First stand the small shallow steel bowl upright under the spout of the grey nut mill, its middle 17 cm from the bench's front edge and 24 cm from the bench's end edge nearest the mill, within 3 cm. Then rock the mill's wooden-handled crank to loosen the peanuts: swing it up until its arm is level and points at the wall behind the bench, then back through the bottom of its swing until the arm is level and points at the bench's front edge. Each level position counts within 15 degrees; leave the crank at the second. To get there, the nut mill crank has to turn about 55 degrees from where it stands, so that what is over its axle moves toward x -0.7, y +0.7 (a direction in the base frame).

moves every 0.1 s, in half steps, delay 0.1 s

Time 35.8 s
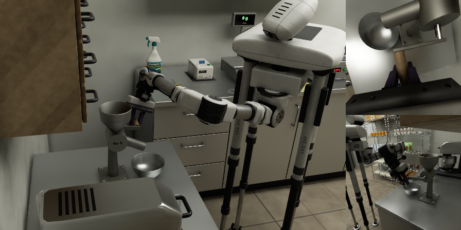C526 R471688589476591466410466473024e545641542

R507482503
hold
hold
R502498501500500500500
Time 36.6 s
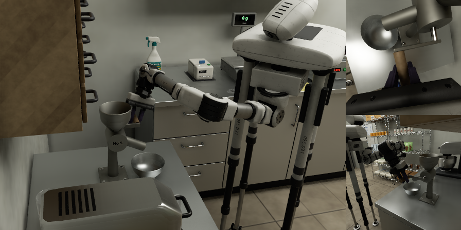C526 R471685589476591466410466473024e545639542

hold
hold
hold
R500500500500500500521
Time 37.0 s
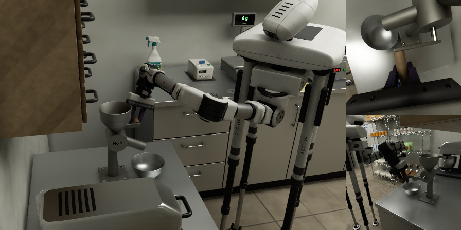C526 R471685589476591466410466473024e545639542

hold
hold
hold
hold
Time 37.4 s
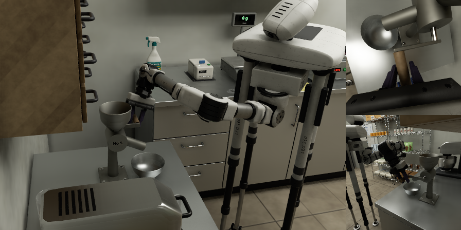C526 R471685589476591466410466473039e545639542

hold
R500500500500500500514
R507486505
R514464514497500501515
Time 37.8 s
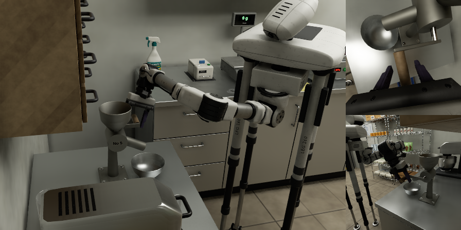C526 R471685589476591466410466473059e545639542

R523442523
R530426532500500500512
R539420536
R547422539500500500506
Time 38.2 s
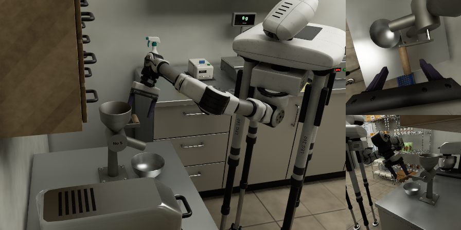C526 R477672594476591466410466473084e546633544

R545434534
R537450526
R522472514
R508490506
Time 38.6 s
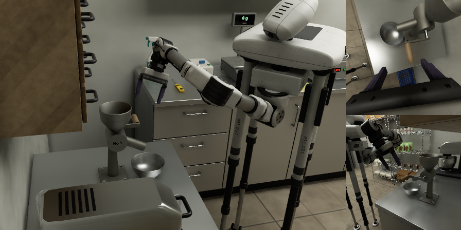C526 R485660600475591466410465473090e549626547

R502498501
hold
hold
hold
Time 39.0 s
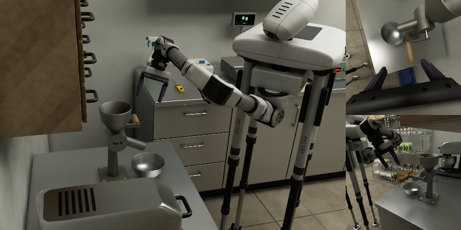C526 R486659601476591466410466473090e549625547

hold
hold
hold
hold
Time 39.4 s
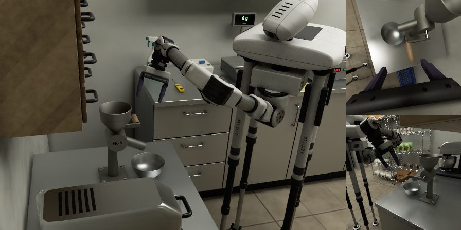C526 R486659601476591466410466473090e549625547

hold
hold
hold
hold
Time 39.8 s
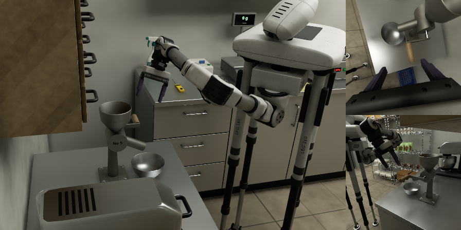C526 R486659601476591466410466473090e549625547

hold
hold
hold
hold
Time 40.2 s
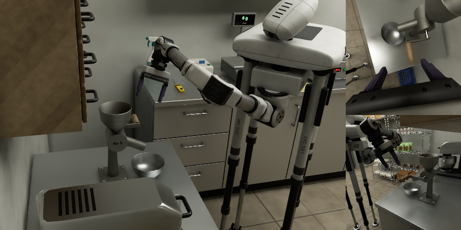C526 R486659601476591466410466473090e549625547

done
